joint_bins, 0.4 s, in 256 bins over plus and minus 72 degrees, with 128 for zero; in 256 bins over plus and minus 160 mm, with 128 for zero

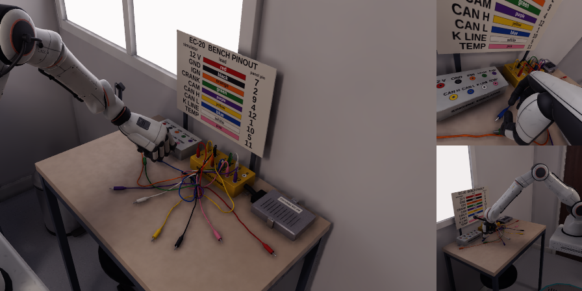R joints -29 42 95 134 -51 -30, 709 215 36, 22 14 -97, 53 -85 0, 4, tips 24 49 155, 25 88 157, 9 62 106, -14 57 94, -30 55 85. Torso joints 582. Base. Camera 57 -570 778, 65 51 -57, 65 -76 6

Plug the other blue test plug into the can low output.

127 132 127 114 135 117 0 128 128 127 128 129 127 128 128 128 128 128 128 129 128 127 128 128 128 128
